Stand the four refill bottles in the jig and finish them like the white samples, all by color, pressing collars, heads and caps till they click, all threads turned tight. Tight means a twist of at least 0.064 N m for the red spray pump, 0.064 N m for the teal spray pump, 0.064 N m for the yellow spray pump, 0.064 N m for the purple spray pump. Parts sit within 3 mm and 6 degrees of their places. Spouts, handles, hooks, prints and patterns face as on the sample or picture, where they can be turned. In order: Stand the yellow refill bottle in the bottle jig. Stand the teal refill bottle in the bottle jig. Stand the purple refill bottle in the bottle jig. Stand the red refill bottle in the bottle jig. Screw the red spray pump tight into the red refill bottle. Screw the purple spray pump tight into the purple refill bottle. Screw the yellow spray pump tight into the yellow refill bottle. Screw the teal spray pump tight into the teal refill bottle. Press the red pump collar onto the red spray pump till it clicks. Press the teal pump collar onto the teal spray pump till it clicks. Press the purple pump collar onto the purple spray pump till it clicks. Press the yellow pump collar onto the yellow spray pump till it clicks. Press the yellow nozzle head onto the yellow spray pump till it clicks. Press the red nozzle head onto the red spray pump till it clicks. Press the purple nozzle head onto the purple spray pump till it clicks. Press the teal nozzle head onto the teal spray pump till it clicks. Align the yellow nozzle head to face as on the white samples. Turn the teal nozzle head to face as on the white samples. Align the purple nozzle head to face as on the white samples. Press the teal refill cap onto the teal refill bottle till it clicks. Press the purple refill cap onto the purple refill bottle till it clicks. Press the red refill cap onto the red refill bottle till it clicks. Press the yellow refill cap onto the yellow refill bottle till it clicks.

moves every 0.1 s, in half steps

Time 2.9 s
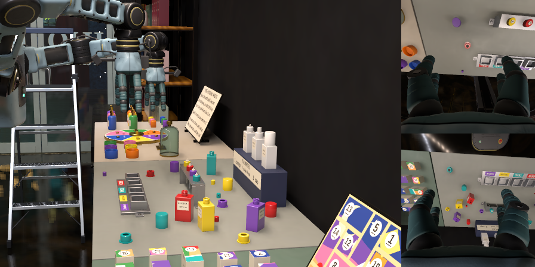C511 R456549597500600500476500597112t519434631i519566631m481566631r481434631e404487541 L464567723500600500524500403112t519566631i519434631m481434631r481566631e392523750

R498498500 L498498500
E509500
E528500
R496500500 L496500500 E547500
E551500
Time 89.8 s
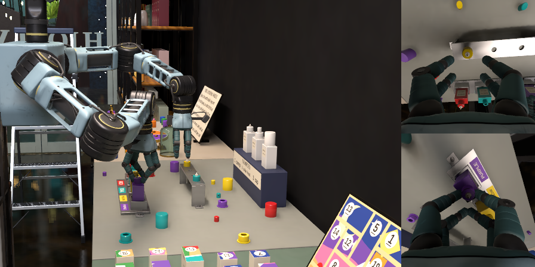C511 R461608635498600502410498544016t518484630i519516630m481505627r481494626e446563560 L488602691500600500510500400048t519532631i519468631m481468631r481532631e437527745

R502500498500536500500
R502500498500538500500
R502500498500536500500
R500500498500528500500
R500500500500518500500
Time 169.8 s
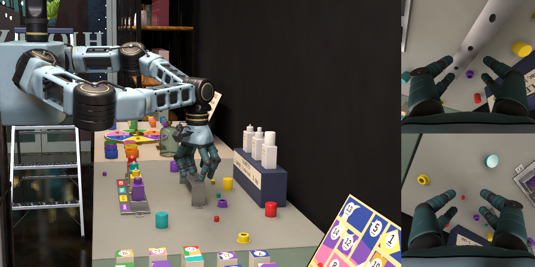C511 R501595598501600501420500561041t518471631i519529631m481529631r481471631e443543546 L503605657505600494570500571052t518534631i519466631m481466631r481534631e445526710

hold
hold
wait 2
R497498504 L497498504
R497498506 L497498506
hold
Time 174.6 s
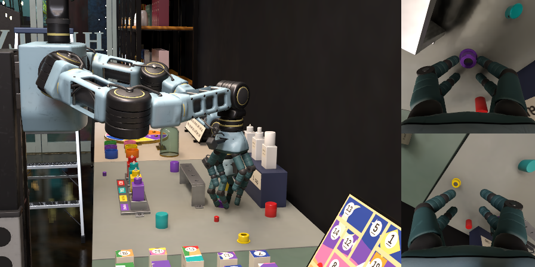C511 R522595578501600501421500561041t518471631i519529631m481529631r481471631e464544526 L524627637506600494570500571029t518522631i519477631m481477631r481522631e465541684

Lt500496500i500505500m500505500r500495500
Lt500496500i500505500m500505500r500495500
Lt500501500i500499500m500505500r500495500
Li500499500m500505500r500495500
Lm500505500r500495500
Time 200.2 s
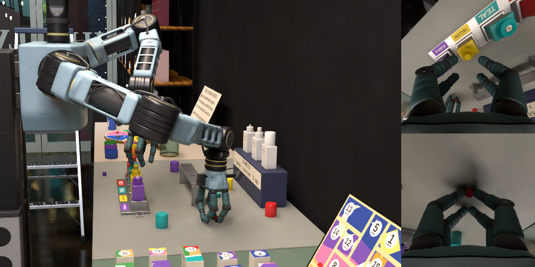C511 R511627605493600496553500415012t519488631i519516631m481507631r481493631e477550545 L459599650500600500540500592034t519525631i519475631m481474631r481525631e456503715

Rt500510496i500486495m500489494r500511494
Rt500514494i500480491m500482489r500518489
Ri500479491m500482489r500518489 Lt500501500i500499500r500501500
R497484506500512500500t500513494m500482490 L497492516
R494462509500532500500i500479490 L498482536
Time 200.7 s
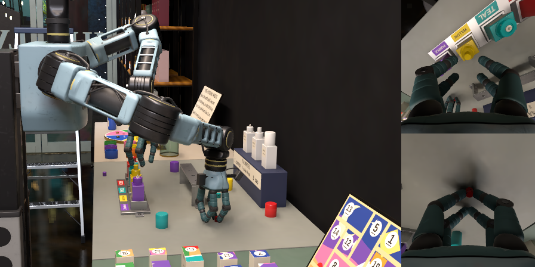C511 R511627605493600496552500414008t519491630i519515631m481505630r481495630e477550545 L459599650500600500540500592035t519526631i519474631m481474631r481526631e456503715

R489440527500562500500 L496476566
R482424546498590498500 L495478595
R476422569498608500500 L494484613
R471428586498616500500 L493488621502500500500
R470442598498618502500 L493492621e403536611
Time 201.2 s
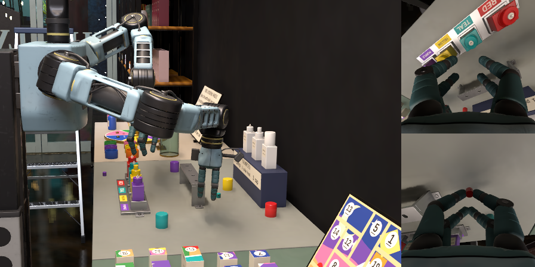C511 R508613614493600500498499400008t519491630i519515631m481505630r481495630e479547548 L459595667500600499540501592036t519526631i519474631m481474631r481526631e442502735

R470454602498618502500 L495494621e388568616
R471462605500618502500 L495496621e375594608
R471468605500620502500 L495496623502500500500e367600586
R474472603500620500500 L493496623e365594562
R474474599500620500500 L493496623
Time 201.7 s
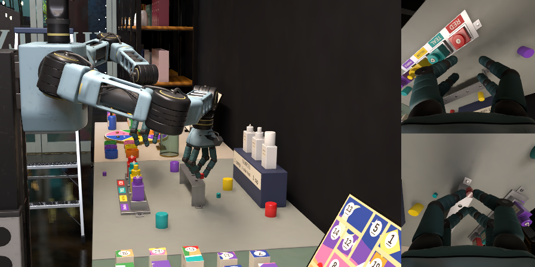C511 R502603640494600505414498448008t519491630i519515631m481505630r481495630e483549563 L458593697500600498540501592036t519526631i519474631m481474631r481526631e414520757

R477474595500618500500 L493496623
R475474593502618500500 L495498621
R476476589502620498500 L495502607
R477476585502620498500 L497508587
R475476583502620498500 L498508557
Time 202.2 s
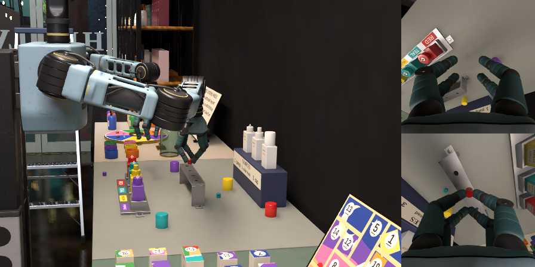C511 R497598661501600507407498536008t519491630i519515631m481505630r481495630e484549581 L457593722500600499540501592036t519526631i519474631m481474631r481526631e391532760

R474478579502618500500 L499504528
R474484568502604500500
R478492553500586500500
R484496534500558498500
hold
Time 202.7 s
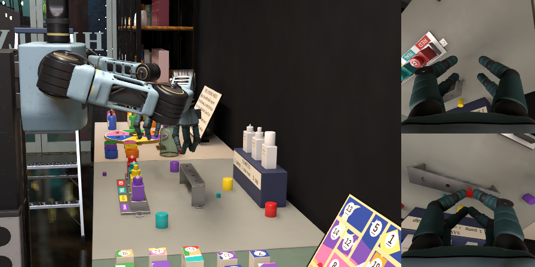C511 R493595676505600504455499589008t519491630i519515631m481505630r481495630e480549597 L457594726500600500540500592036t519526631i519474631m481474631r481526631e389533760

R495500503
hold
R498500498502500500500
hold
hold
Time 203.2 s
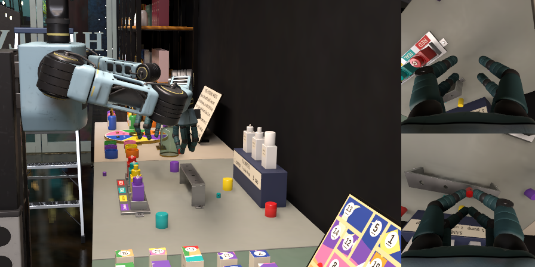C511 R492595676506600505459498591008t519491630i519515631m481505630r481495630e480549598 L457594726500600500540500592036t519526631i519474631m481474631r481526631e389533760

hold
R499498494 L499498496
hold
hold
hold
hold
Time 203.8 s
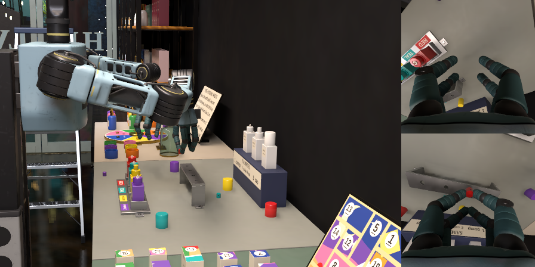C511 R492595676506600505459498591008t519491630i519515631m481505630r481495630e480549597 L457594725500600500540500592036t519526631i519474631m481474631r481526631e389533760

B496502500
B487509500
B475517500
B464525500
B456530501
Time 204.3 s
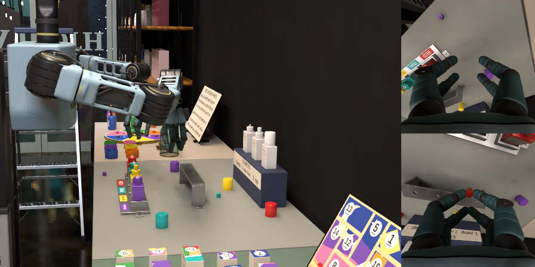C511 R480595681506600505459498591008t519491630i519514631m481505630r481495630e470549602 L445594731500600500540500592036t519526631i519474631m481474631r481526631e378533764

B451534501
R498500500 B451534501
B455531500
B463525500
B473518500
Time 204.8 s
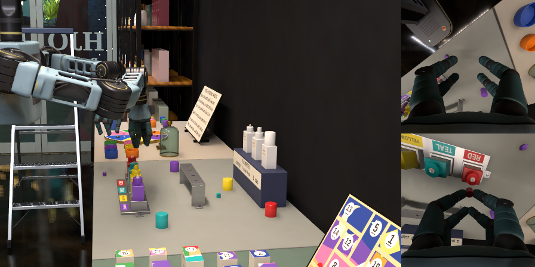C511 R453595694506600505459498591008t519491630i519514631m481505630r481495630e443549614 L418594743500600500540500592036t519526631i519474631m481474631r481526631e352533776

B485510501
hold
hold
hold
hold
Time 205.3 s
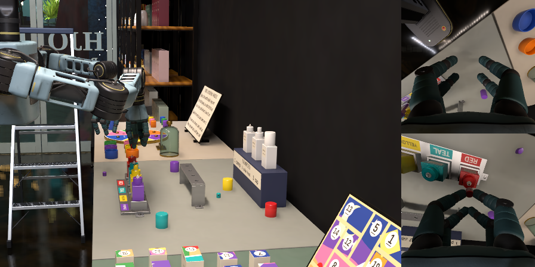C511 R452596694506600505459498591008t519491630i519514631m481505630r481495630e439549616 L417594744500600500540500592036t519526631i519474631m481474631r481526631e348532778

hold
hold
hold
hold
hold
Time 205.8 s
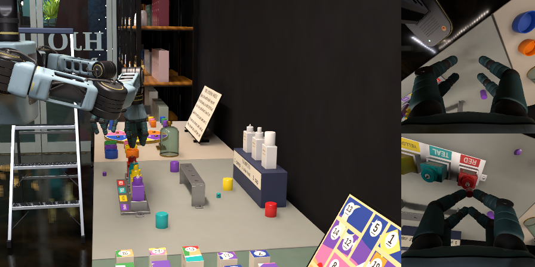C511 R451595695506600505459498591008t519491630i519514631m481505630r481495630e439549616 L416594744500600500540500592036t519526631i519474631m481474631r481526631e348533778

hold
hold
hold
R499512496500496500500t500518490i500469482m500473482r500526482
R501526494500494500500t500523486i500463475m500467475r500533475
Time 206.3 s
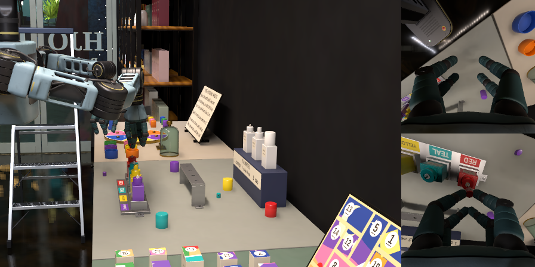C511 R451596695506600505458498591007t519491630i519514631m481505630r481495630e439549616 L416594744500600500540500592036t519526631i519474631m481474631r481526631e348533778

R501532494t500523486i500462474r500533474
R499526496t500523487m500467474
R496520497
R496516497
R498514498
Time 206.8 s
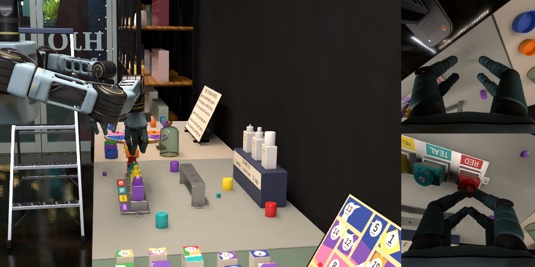C511 R451602695506600505457498590007t519491630i519514630m481505630r481495630e439551616 L416594744500600500540500592036t519526631i519474631m481474631r481526631e348533778

R498514498
R498516498
R498518498
R498520498
R498520498
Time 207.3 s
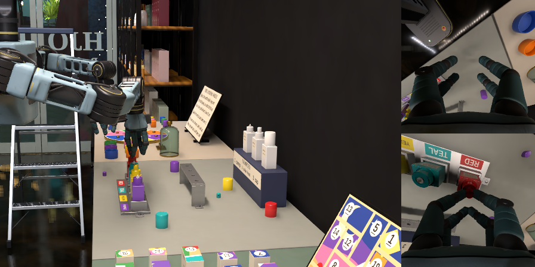C511 R451603694505600505457498590006t519491630i519514630m481505630r481495630e438552616 L416594744500600500540500592036t519526631i519474631m481474631r481526631e348533778

R498520498t500524485i500464476
hold
R498510498
R498504498
R498502498
R496500497
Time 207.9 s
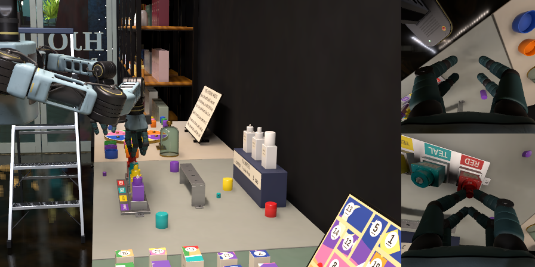C511 R451603694505600505457498590006t518492629i519514630m481505630r481495630e438552616 L416594744500600500540500592036t519526631i519474631m481474631r481526631e348533778

hold
hold
R498498498500500500500
hold
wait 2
R496500497t500520489i500468481m500471479r500529479 L498498498500502500500t500502500i500498500m500498500r500501500
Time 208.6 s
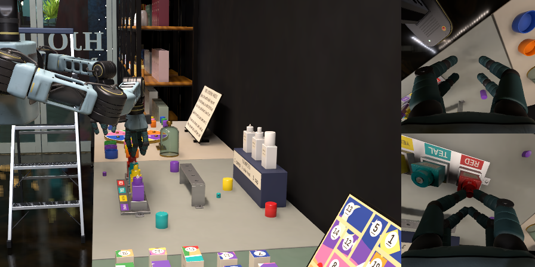C511 R451603695505600505457498590006t518492629i519514630m481505630r481495630e439552616 L416594744500600500540500592036t519526631i519474631m481474631r481526631e348533778

R496502497500502498500t500509496i500485494m500487493r500513493
Rt500499500i500501500m500501500r500499500
R498500498500500498500t500497500i500503500m500504500r500496500 L499502496500498500500r500501500
R498498498500498500500t500496500i500505500m500506500r500494500 L503514482500492498500
R499492496t500489500i500510500m500514500r500486500 L508528467499486496500
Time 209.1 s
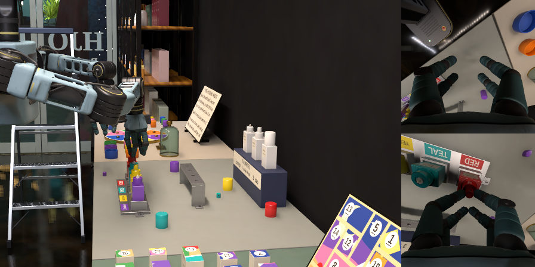C511 R451603695506600505457498590013t518488630i519517630m481509630r481492630e439552615 L416595744500600500539500592039t519528631i519472631m481473631r481527631e348532778

R502476490500500502500t500489501m500513501r500486501 L514544448499480494500
R506462479497500504500t500493501i500503500m500510501 L516556432497476493500
R515460450i500499501 L520564424497474493500
R527468417495500505500 L520568422497472493500
R535478395495500505500 L519572426497472491500
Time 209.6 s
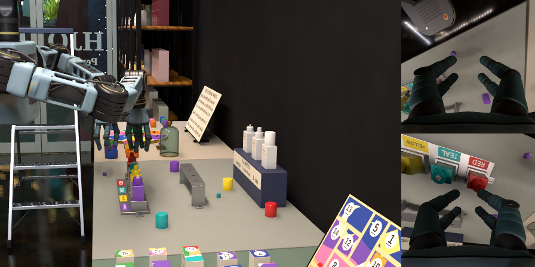C511 R454597687504600504457499590029t518478631i519523631m481521631r481478631e441550609 L420607730504600499522500598039t519528631i519472631m481473631r481527631e363529778

R537486387495500505500i500499500 L516574434499472492500
R535490384495500505500 L511566451499476494500
R535492386495500505500 L506554469498482498500e541532487
R535492386 L501534484498490498500
R535494386
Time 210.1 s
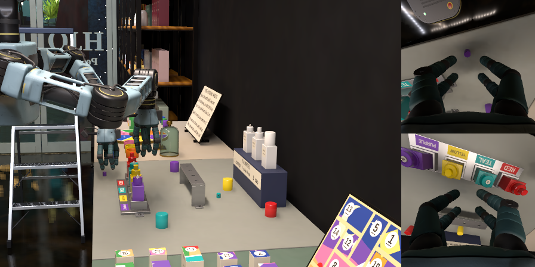C511 R462594663500600501457499590028t518478631i519522631m481522631r481478631e443550589 L423621720507600500505500600039t519528631i519472631m481473631r481527631e377533775

R537492385
R537494383
R537494385
R537494385
R537496387
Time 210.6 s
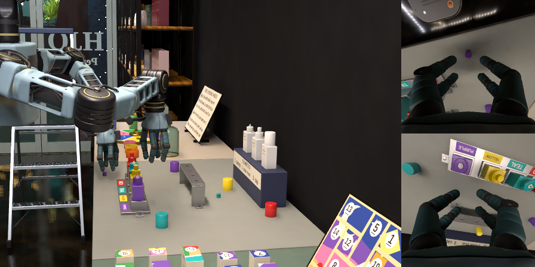C511 R470593640500600501457499590028t518478631i519522631m481522631r481478631e438548568 L423622720508600500505500600039t519528631i519472631m481473631r481527631e377534775

R534498390
R527504407
R521506431
R511506459498500500500
R505502483
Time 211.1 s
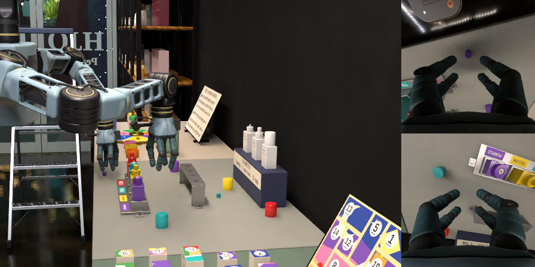C511 R477594619500600501457499590028t518478631i519522631m481522631r481478631e433547556 L423621720508600500505500600039t519528631i519472631m481473631r481527631e377534775

hold
hold
hold
hold
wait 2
R498500502
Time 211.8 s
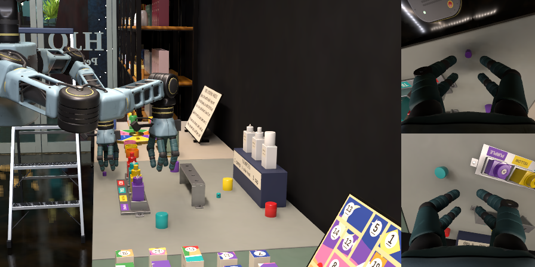C511 R477594618500600500457500590028t518478631i519522631m481522631r481478631e433547556 L423621720508600500505500600039t519528631i519472631m481473631r481527631e377534775

hold
hold
hold
L498506500t500496500i500504500m500504500r500495500
L498514500
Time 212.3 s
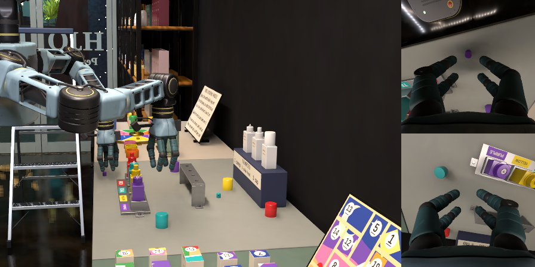C511 R477594619500600500457500590028t518478631i519522631m481522631r481478631e433547556 L423622720508600500505500600036t519526631i519474631m481474631r481525631e377534775

L498520500t500496500i500504500m500504500e502516498
L498522502t500496500i500504500m500504500r500495500e500520498
L498520502t500496500i500504500m500504500r500495500
L498516500t500496500i500504500m500504500
L498510500t500496500i500504500m500504500r500495500
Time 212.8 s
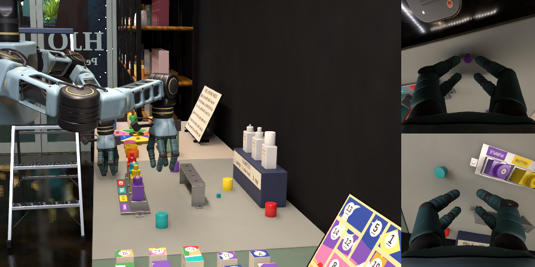C511 R477594619500600500457500590028t518478631i519522631m481522631r481478631e433546556 L423627720508600500505500600024t519520631i519479631m481480631r481519631e378537775

L498506500t500496500i500504500m500504500r500496500
Lt500496500i500504500m500504500r500496500
Lt500496500i500504500m500504500r500496500
Lt500496500i500504500m500504500r500496500
Lt500496500i500504500m500504500r500496500
